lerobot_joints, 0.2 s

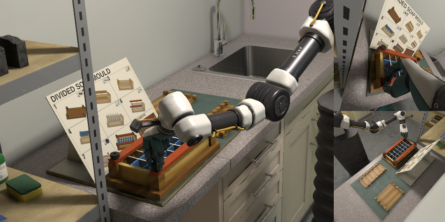R joints 51 2 49 -36 -106 95, 571 -360 113, 0 -1 -100, -27 -96 1, 20, tips 15 27 125, 24 63 125, 7 62 126, -10 41 61, -21 40 55. Torso joints 451. Base. Camera 1407 628 815, -62 -68 -39, -73 69 -6
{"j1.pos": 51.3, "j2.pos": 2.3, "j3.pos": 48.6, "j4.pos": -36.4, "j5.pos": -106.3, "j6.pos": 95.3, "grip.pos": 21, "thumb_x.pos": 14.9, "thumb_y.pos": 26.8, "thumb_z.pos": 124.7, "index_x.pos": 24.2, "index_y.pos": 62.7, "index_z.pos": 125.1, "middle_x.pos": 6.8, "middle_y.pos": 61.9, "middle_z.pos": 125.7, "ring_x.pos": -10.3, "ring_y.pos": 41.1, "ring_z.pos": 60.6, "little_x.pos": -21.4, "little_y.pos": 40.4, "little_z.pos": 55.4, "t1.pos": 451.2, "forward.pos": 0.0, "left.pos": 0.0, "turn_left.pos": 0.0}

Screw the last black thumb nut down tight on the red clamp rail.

{"j1.pos": 47.8, "j2.pos": 2.4, "j3.pos": 55.2, "j4.pos": -36.8, "j5.pos": -103.7, "j6.pos": 86.6, "grip.pos": 26, "thumb_x.pos": 14.9, "thumb_y.pos": 23.8, "thumb_z.pos": 124.7, "index_x.pos": 24.2, "index_y.pos": 65.7, "index_z.pos": 125.1, "middle_x.pos": 6.8, "middle_y.pos": 64.9, "middle_z.pos": 125.7, "ring_x.pos": -10.5, "ring_y.pos": 41.4, "ring_z.pos": 60.2, "little_x.pos": -20.9, "little_y.pos": 40.1, "little_z.pos": 55.7, "t1.pos": 451.1, "forward.pos": -0.1, "left.pos": 0.0, "turn_left.pos": 0.0}
